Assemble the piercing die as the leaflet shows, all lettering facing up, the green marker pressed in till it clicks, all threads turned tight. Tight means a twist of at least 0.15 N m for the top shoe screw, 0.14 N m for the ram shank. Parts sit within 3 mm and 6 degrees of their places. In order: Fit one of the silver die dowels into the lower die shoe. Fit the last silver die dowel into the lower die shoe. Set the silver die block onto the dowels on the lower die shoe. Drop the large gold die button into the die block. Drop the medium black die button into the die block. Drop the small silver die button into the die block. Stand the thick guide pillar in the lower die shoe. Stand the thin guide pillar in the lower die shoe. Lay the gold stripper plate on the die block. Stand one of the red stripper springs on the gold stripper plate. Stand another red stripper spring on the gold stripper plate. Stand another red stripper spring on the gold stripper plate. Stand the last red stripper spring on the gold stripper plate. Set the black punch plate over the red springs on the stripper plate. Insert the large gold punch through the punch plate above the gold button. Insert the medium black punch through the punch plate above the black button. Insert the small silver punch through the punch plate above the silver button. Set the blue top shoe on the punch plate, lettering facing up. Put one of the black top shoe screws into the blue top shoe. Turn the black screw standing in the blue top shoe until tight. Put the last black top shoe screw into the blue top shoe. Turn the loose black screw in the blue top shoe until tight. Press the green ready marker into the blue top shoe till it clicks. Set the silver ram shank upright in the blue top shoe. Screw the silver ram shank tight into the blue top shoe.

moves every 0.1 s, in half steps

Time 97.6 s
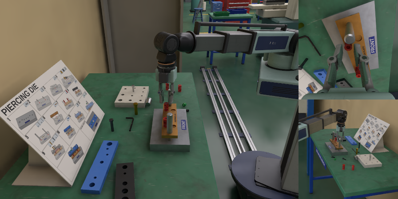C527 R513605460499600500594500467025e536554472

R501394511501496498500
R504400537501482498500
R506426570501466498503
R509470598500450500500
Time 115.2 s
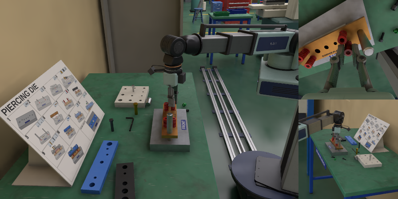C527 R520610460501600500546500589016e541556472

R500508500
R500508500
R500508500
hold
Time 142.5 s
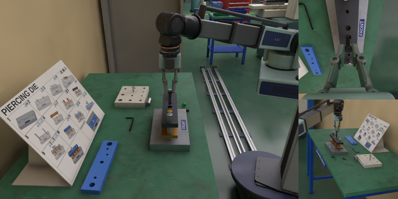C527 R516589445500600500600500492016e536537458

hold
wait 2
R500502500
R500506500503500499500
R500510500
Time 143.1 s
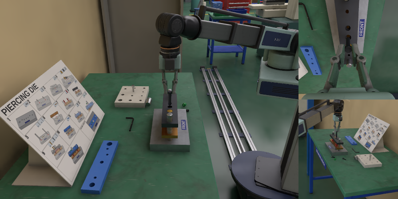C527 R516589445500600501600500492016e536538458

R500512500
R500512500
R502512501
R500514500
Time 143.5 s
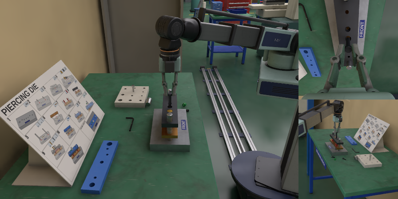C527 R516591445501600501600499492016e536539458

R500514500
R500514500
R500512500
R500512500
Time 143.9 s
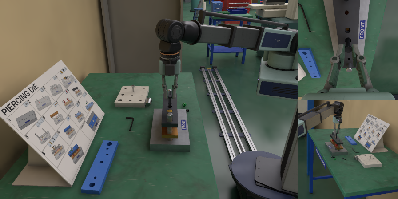C527 R516594445501600501600499492016e536542458

R500512500
R500514500
R500514500
R500514500
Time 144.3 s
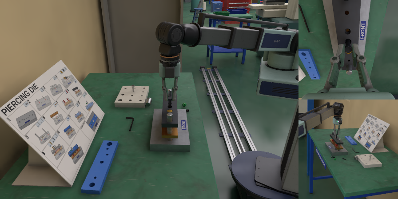C527 R516596445501600501600499492016e536544458

R500512500
R502512501
R502512501
R500514500497500501500
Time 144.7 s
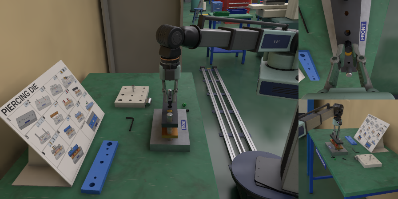C527 R516598445501600501600499492016e536546458

R500514500
R499514502
R499512502
R500512500
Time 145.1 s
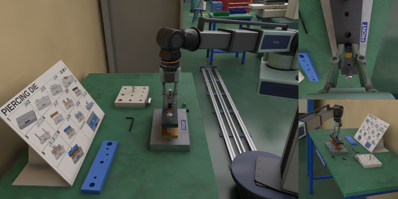C527 R516601445500600500600500492016e537548459

R500512500
R500514500
R500512500
R500508500
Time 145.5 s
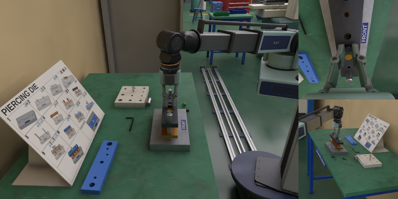C527 R516603445500600500600500492016e537550459

R500504500
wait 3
R500500500500500500510
R500500500500500500508
hold
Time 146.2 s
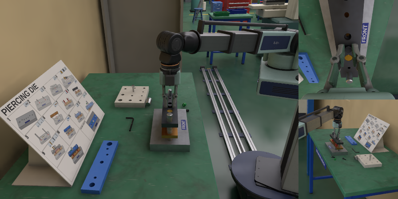C527 R516603445500600500600500492016e537550459

hold
hold
hold
R500486500
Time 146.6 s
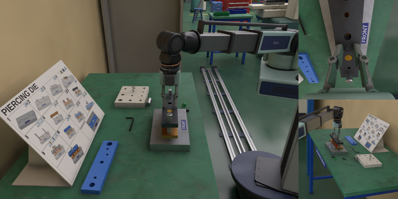C527 R516603445500600500600500492024e537550459

R500462500
R491446520
R474448552
R456466587
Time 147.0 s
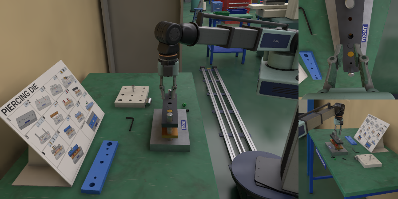C527 R514595450500600500600500492024e535544461

R445490608
R442506616500500500503
R441514619
R439516619
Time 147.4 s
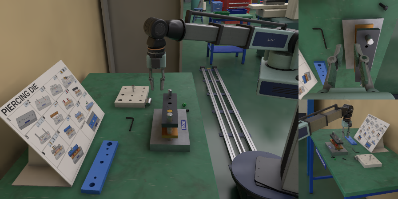C527 R504596470500600500600500492027e527543478

R439516619
R439516619
R441516619
R441516619
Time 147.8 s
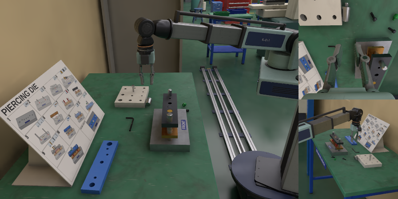C527 R493599491500600500600500492027e518546496

R439516619
R439516619502500501503
R439516619
R442522618
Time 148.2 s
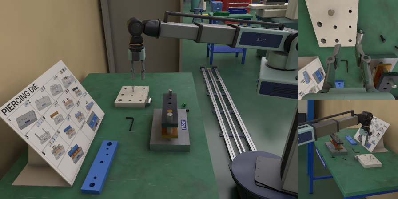C527 R483601512500600500600500492030e508548514

R443530614
R454540592
R470550558
R487546525500500500500
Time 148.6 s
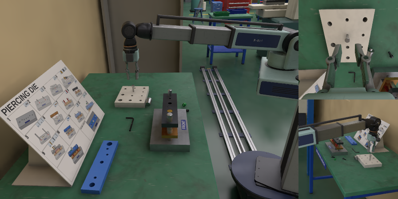C527 R475609526500600500600500492030e500553528

hold
hold
hold
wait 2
R501514498500500500497
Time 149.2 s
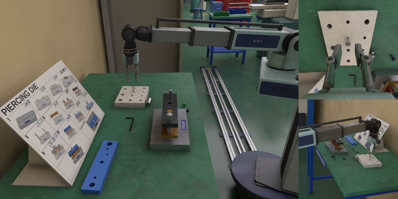C527 R475611527500600500600500492030e500557529

R501530498
R499540497
R498536499
R500522500
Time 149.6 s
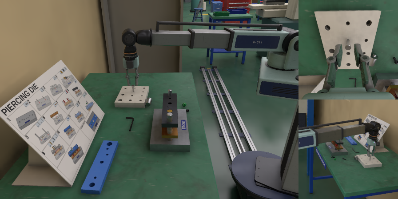C527 R475617526500600500600500492027e499562529

hold
hold
hold
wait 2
R500500500500500500481
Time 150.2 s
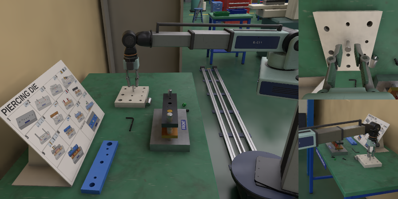C527 R475618526500600500600500492027e500563529

hold
hold
hold
hold
hold
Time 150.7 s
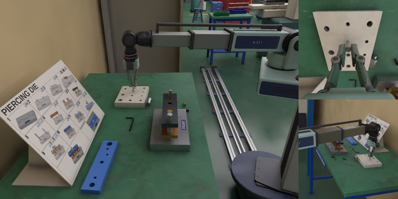C527 R475618526500600500600500492013e500563529

R500486500
R500462500
R505430491
R512406477
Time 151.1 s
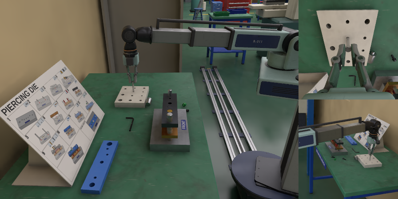C527 R475610526500600500600500492013e500558529

R527406450
R544422420
R557446399
R563460388
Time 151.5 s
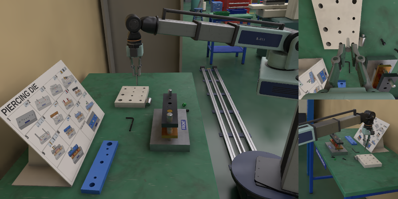C527 R483597512500600500600500492013e506545518

R566466385
R566468385
R564468384
R564468384
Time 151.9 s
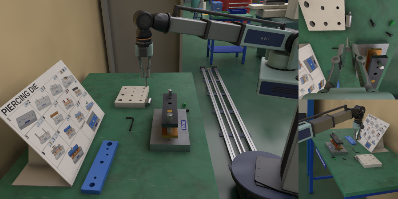C527 R494591492500600500600500492013e516540501

R564468384
R565468382
R564466384
R566466385
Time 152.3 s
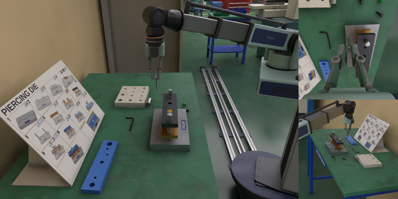C527 R505586472500600500600500492013e526536484

R566474385
R563486386
R552506408
R532530443
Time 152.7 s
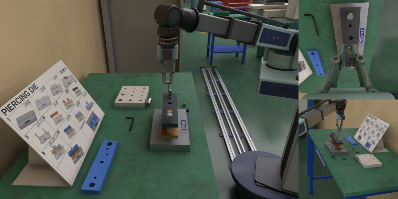C527 R516584454500600500600500492013e536533467

R514540477
R502530494
hold
R500502500
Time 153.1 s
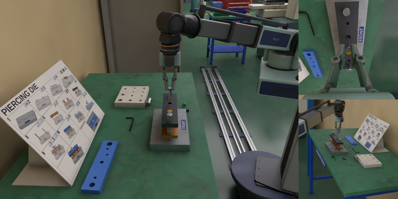C527 R517589452500600500600500492013e537538465

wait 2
R500502500
R500506500
R500508500
R500510500
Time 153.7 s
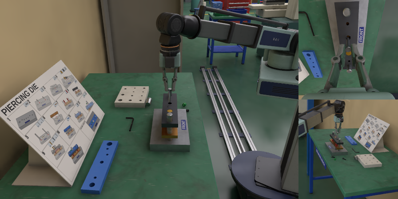C527 R517590452500600500600500492013e537538465

R500510500
R500512500
R500512500
R500514500
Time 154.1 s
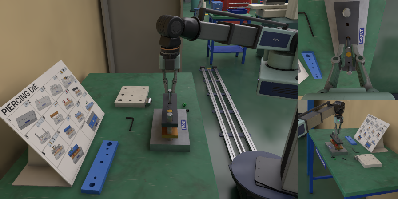C527 R517592452500600500600500492013e537540465

R500514500
R500514500
R500512500
R500514500
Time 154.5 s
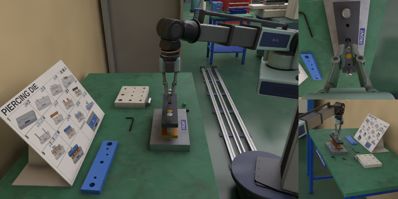C527 R517594452500600500600500492013e537542465

R500514500
R500514500
R500512500
R500512500
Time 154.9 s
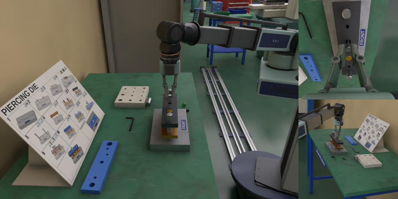C527 R517597452500600500600500492013e537544465

R500512500
R500514500
R500514500
R500514500
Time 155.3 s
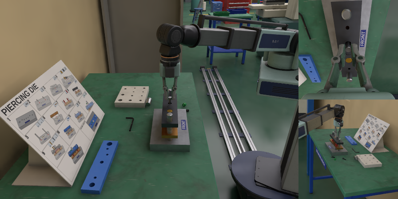C527 R517599452500600500600500492013e537546465

R500514500
R500512500
R500512500
R502512501
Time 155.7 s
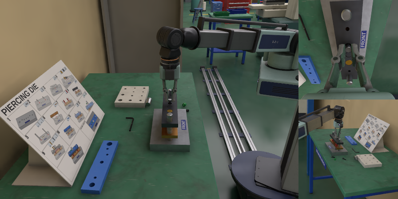C527 R517601452500600500600500492013e537548465

R502514501
R500514500
R500510500
R500506500
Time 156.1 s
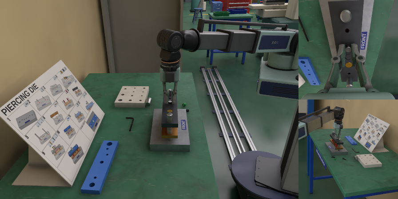C527 R517603452500600500600500492013e538550465

hold
hold
R500500500500500500510
R500500500500500500508
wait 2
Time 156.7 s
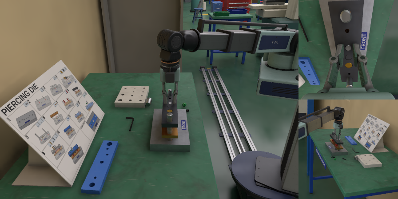C527 R517603452500600500600500492021e538550465

R501496498
R501474498
R494452494500500500509
R467450472
